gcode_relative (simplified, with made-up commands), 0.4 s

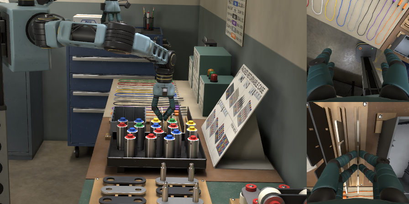R 490 -300 68, 0 0 -100, -91 42 0, 0, tips 19 -7 132, 19 8 132, -19 8 132, -19 -8 132. L 464 173 338, 0 0 -100, 0 -100 0, 112, tips 19 66 131, 19 -66 131, -19 -66 131, -19 66 131. Base. Camera -364 -1911 603, 43 86 -26, 90 -44 3

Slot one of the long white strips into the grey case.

T1 G91 G1 X-1.6 Y1.1 Z25.3
T1 M100 (thumb) 0.0 10.7 -5.3
T1 M100 (index) 0.0 -14.4 -7.5
T1 M100 (middle) 0.0 -14.5 -7.6
T1 M100 (ring) 0.0 15.1 -8.4
